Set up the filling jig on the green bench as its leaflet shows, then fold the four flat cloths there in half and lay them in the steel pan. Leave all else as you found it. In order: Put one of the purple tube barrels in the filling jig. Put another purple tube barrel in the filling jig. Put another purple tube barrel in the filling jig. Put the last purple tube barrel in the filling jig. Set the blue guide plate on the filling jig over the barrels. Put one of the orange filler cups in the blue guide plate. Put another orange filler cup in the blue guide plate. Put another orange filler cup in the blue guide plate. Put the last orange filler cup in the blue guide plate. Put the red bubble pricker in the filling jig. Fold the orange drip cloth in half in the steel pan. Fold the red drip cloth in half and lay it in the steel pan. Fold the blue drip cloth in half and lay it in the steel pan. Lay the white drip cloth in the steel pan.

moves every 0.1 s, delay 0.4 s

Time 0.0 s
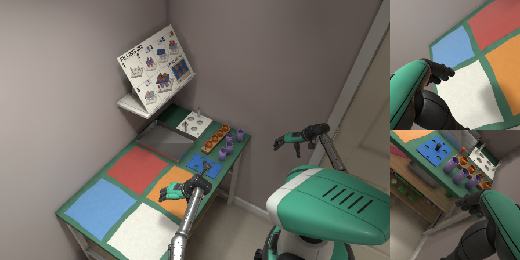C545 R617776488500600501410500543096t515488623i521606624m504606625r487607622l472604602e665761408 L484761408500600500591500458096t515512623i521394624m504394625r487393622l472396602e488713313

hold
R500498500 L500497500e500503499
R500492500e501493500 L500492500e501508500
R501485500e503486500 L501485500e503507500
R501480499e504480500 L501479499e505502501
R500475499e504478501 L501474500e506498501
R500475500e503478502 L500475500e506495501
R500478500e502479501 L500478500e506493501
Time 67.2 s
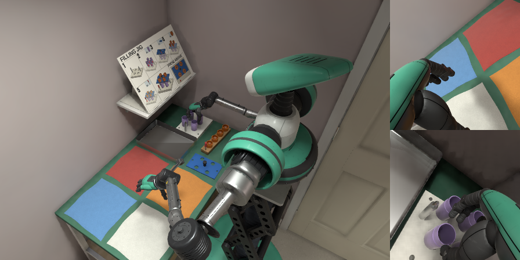C545 R501795570500600500418500557045t515517624i524577626m506576625r490540566l478539559e596747517 L457772425500600500586500449096t515512623i521394624m504394625r487393622l472396602e498693334

R509497461499484500500
R509497461500484500500
R509498461500484500500
R508501460499484500500
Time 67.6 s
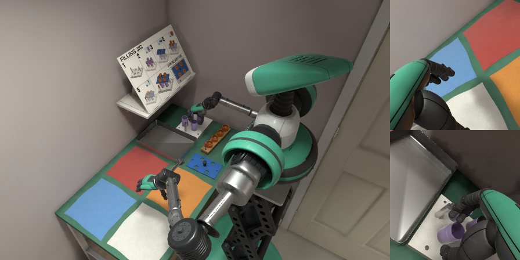C545 R504790558500600500410500543045t515517624i524577626m506576625r490540566l478539559e603748516 L457772425500600500586500449096t515512623i521394624m504394625r487393622l472396602e498693334

R507504461499483500500
R507508462499482500500
R506510463500481500500
R506511462500481500500
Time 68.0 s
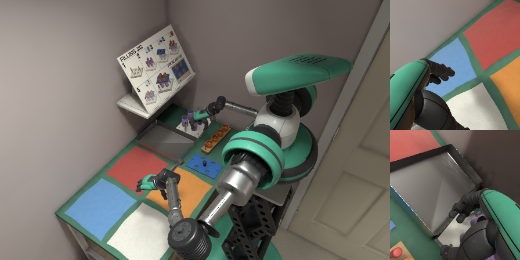C545 R509789541500600501402500520045t515517624i524577626m506576625r490540566l478539559e613747515 L457772425500600500586500449096t515512623i521394624m504394625r487393622l472396602e498693334

R506511462499482500500
R506512462499482500500
R505512464499482500500
R505513466500482500500
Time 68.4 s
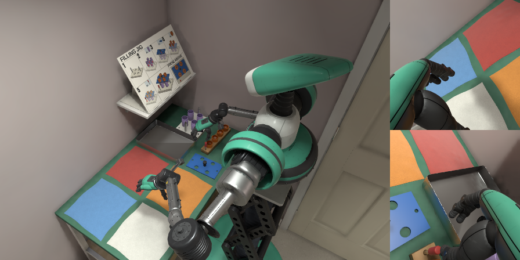C545 R512793524500600501400500492045t515517624i524577626m506576625r490540566l478539559e618746515 L457772425500600500586500449096t515512623i521394624m504394625r487393622l472396602e498693334

R504517473500486500500
R503522484499492500500
R501524493499497500500
R500523497
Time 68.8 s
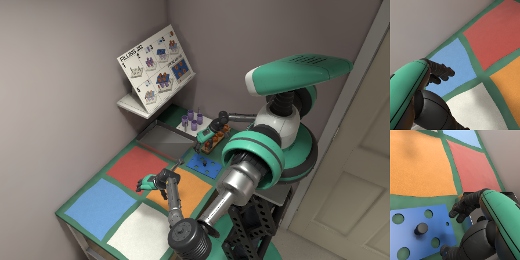C545 R515798508500600500406500465045t515517624i524577626m506576625r490540566l478539559e620745515 L457772425500600500586500449096t515512623i521394624m504394625r487393622l472396602e498693334

R500518500
R500513500
R500508500
hold
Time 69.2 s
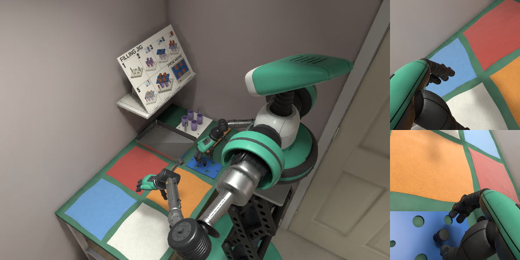C545 R516808501500600500411500455045t515517624i524577626m506576625r490540566l478539559e619746514 L457772425500600500586500449096t515512623i521394624m504394625r487393622l472396602e498693334

hold
hold
R501500501t500505500i500494499m500495500
hold
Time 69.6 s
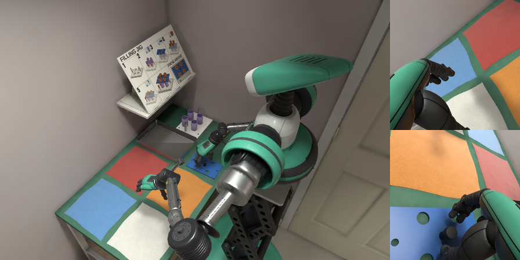C545 R516813501500600500411500455045t515517624i524577626m506576625r490540566l478539559e618747513 L457772425500600500586500449096t515512623i521394624m504394625r487393622l472396602e498693334

R501500501t500505500i500494500
R501500501t500504500i500496500m500495500
R501500501t500504500i500496500
Rt500504500i500495500m500495500
R500500500t500504500i500496500m500495500
Rt500505500i500496500m500495500
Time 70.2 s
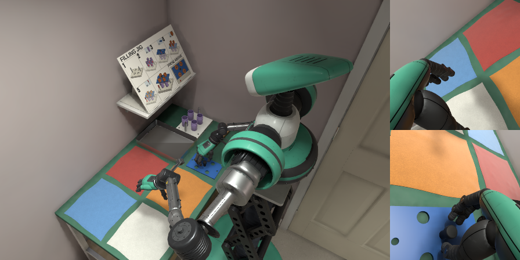C545 R516813502500600500411500455035t515521624i524571625m506572625r490540566l478539559e618746513 L457772425500600500586500449096t515512623i521394624m504394625r487393622l472396602e498693334

Rt500505500i500495500m500495500
Rt500505500i500495500m500495500
Rt500505500i500495500m500495500
Rt500500499i499500500m500495500
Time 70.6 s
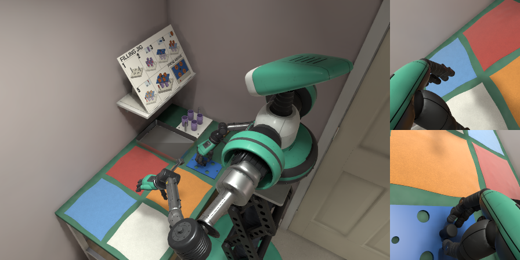C545 R516813502500600500411500455025t515526624i524566625m506566625r490540566l478539559e618746514 L457772425500600500586500449096t515512623i521394624m504394625r487393622l472396602e498693334

Rt500505498i499497499m500499499
Rt501513496i499494498m500496497r500500498l501500498
Rt502516496i499492498m499495497r500500497
Rl501500497
